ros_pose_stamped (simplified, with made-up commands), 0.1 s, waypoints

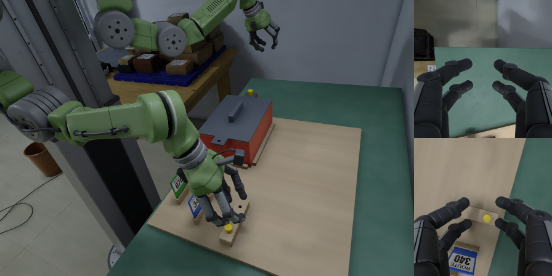R 534 -95 114, 36 15 -92, 37 -93 0, 36, tips 18 -26 146, 18 26 147, -18 26 147, -18 -26 147. L 326 617 188, 22 37 -90, 97 5 25, 30, tips 18 23 146, 18 -23 147, -18 -23 146, -18 23 147. Base. Camera 732 -378 565, -50 62 -60, 84 53 -16
right_pose: {position: {x: 0.5342, y: -0.0950, z: 0.1137}, orientation: {x: -0.963, y: -0.183, z: -0.195, w: 0.039}}
right_gripper: {position: 0.0359}
right_thumb: {thumb_x: 0.0184, thumb_y: -0.0261, thumb_z: 0.1464}
right_index: {index_x: 0.0184, index_y: 0.0259, index_z: 0.1465}
right_middle: {middle_x: -0.0184, middle_y: 0.0261, middle_z: 0.1470}
right_ring: {ring_x: -0.0184, ring_y: -0.0262, ring_z: 0.1466}
left_pose: {position: {x: 0.3259, y: 0.6171, z: 0.1875}, orientation: {x: -0.656, y: -0.722, z: -0.215, w: 0.045}}
left_gripper: {position: 0.0298}
left_thumb: {thumb_x: 0.0185, thumb_y: 0.0226, thumb_z: 0.1465}
left_index: {index_x: 0.0184, index_y: -0.0233, index_z: 0.1469}
left_middle: {middle_x: -0.0184, middle_y: -0.0230, middle_z: 0.1464}
left_ring: {ring_x: -0.0184, ring_y: 0.0231, ring_z: 0.1471}
base: {forward: 0.0000, left: 0.0000, turn_left: 0.000}

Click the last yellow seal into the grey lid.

right_pose: {position: {x: 0.5370, y: -0.1029, z: 0.1119}, orientation: {x: -0.963, y: -0.181, z: -0.197, w: 0.035}}
right_gripper: {position: 0.0362}
right_thumb: {thumb_x: 0.0184, thumb_y: -0.0259, thumb_z: 0.1464}
right_index: {index_x: 0.0184, index_y: 0.0256, index_z: 0.1465}
right_middle: {middle_x: -0.0184, middle_y: 0.0256, middle_z: 0.1467}
right_ring: {ring_x: -0.0184, ring_y: -0.0264, ring_z: 0.1466}
left_pose: {position: {x: 0.3259, y: 0.6181, z: 0.1869}, orientation: {x: -0.656, y: -0.723, z: -0.213, w: 0.045}}
left_gripper: {position: 0.0291}
left_thumb: {thumb_x: 0.0185, thumb_y: 0.0226, thumb_z: 0.1464}
left_index: {index_x: 0.0184, index_y: -0.0238, index_z: 0.1464}
left_middle: {middle_x: -0.0184, middle_y: -0.0228, middle_z: 0.1463}
left_ring: {ring_x: -0.0184, ring_y: 0.0232, ring_z: 0.1470}
base: {forward: -0.0003, left: -0.0001, turn_left: 0.000}
